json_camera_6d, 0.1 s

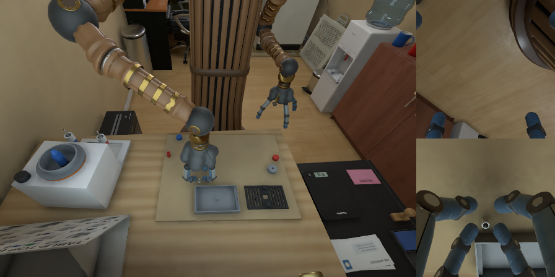R -34 134 760, -4 65 76, 73 54 -42, 38, tips 0 -29 179, 29 0 179, 0 28 179, -28 0 179. L 395 -151 1121, 7 64 76, -97 21 -9, 195, tips 0 110 179, 110 0 179, 0 -110 179, -110 0 179. Base. Camera 1492, 4 -65 -76
{"right": {"position": [-0.034, 0.134, 0.760], "rotation": [0.685, -0.538, 0.492, 0.728, 0.540, -0.422], "gripper": 0.038, "thumb": [0.000, -0.029, 0.179], "index": [0.029, 0.000, 0.179], "middle": [0.000, 0.028, 0.179], "ring": [-0.028, 0.000, 0.179]}, "left": {"position": [0.395, -0.151, 1.121], "rotation": [0.217, 0.736, -0.641, -0.974, 0.209, -0.089], "gripper": 0.195, "thumb": [0.000, 0.110, 0.179], "index": [0.110, 0.000, 0.179], "middle": [0.000, -0.110, 0.179], "ring": [-0.110, 0.000, 0.179]}, "base": [0.000, 0.000, 0.000]}

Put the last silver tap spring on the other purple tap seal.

{"right": {"position": [-0.034, 0.142, 0.767], "rotation": [0.685, -0.538, 0.492, 0.728, 0.540, -0.423], "gripper": 0.038, "thumb": [0.000, -0.029, 0.179], "index": [0.029, 0.001, 0.179], "middle": [0.000, 0.028, 0.179], "ring": [-0.028, 0.000, 0.179]}, "left": {"position": [0.395, -0.150, 1.121], "rotation": [0.217, 0.736, -0.642, -0.974, 0.210, -0.089], "gripper": 0.195, "thumb": [0.000, 0.110, 0.179], "index": [0.110, 0.000, 0.179], "middle": [0.000, -0.110, 0.179], "ring": [-0.110, 0.000, 0.179]}, "base": [0.000, 0.000, 0.000]}
